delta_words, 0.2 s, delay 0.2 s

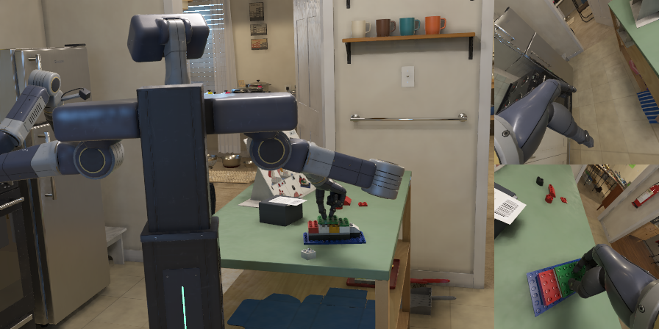R 229 542 1783, -3 100 2, 77 1 63, 7, tips 15 32 123, 16 61 125, 7 45 63, -10 43 56, -22 42 51. L -554 290 1759, 0 100 0, 2 0 -100, 96, tips 15 12 123, 21 -106 124, 4 -106 125, -13 -107 122, -28 -104 102. Base. Camera 1426, -1 20 98, 100 5 0

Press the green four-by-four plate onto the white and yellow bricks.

R right 3 down 7 tipaway 0 close 7t501506498i501494498m500500500r500500500l500500500 L right 0
